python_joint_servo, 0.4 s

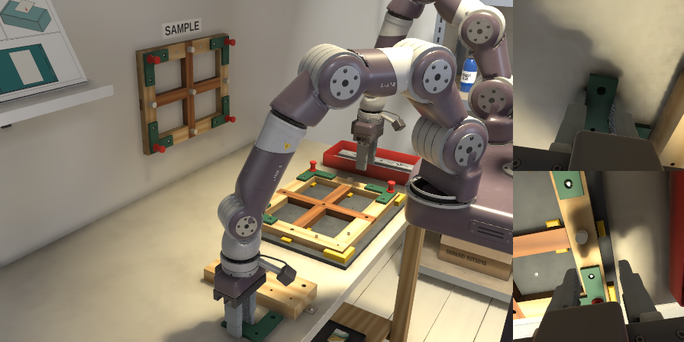R joints -8 19 23 123 0 15 7, 347 -150 87, 0 0 -100, 0 -100 0, 46. L joints 53 33 45 76 0 27 -53, 299 510 2, 0 -1 -100, 0 -100 1, 29. Torso joints 708. Base. Camera -147 1135 647, 51 -76 -40, -83 -56 2
right.servo_j([-0.131, 0.337, 0.405, 2.142, 0.007, 0.257, 0.122])
right.gripper.move(0.046)
left.servo_j([0.931, 0.575, 0.778, 1.326, -0.001, 0.468, -0.933])
left.gripper.move(0.029)
torso.move(0.708)
base.move(0.000, 0.000, 0.000)

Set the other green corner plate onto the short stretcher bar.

right.servo_j([-0.130, 0.336, 0.405, 2.143, 0.007, 0.256, 0.121])
left.servo_j([0.932, 0.471, 0.754, 1.387, -0.001, 0.536, -0.933])
left.gripper.move(0.001)
